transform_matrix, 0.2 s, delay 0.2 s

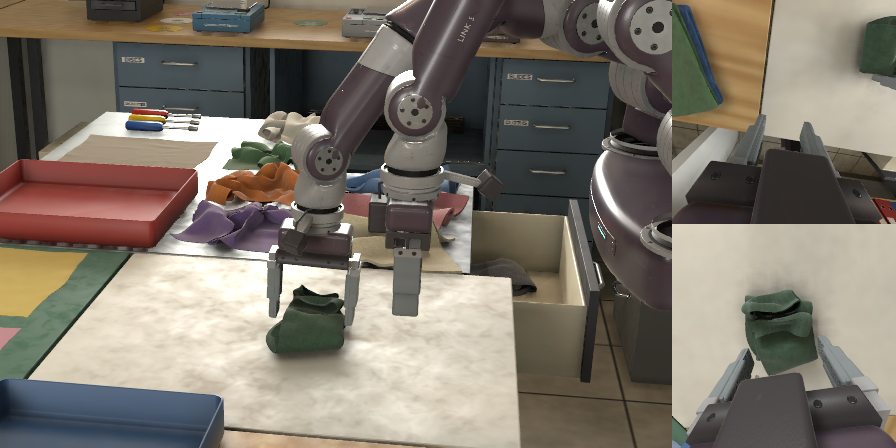R 518 9 846, 4 0 -100, -100 0 -4, 93. L 382 199 962, 0 0 -100, 0 -100 0, 50. Base. Camera 336 1318 1456, 11 -93 -34, -99 -12 2
right matrix: -0.002 -0.999 0.043 0.518 -1.000 0.002 -0.002 0.009 0.002 -0.043 -0.999 0.846; gripper: 0.093
left matrix: 1.000 0.004 0.002 0.382 0.004 -1.000 -0.002 0.199 0.002 0.002 -1.000 0.962; gripper: 0.050
base: 0.000 0.000 0.000

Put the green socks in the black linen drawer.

right matrix: -0.002 -0.999 0.045 0.518 -1.000 0.002 -0.001 0.010 0.001 -0.045 -0.999 0.824
left matrix: 1.000 0.004 0.002 0.382 0.004 -1.000 -0.001 0.199 0.002 0.001 -1.000 0.962
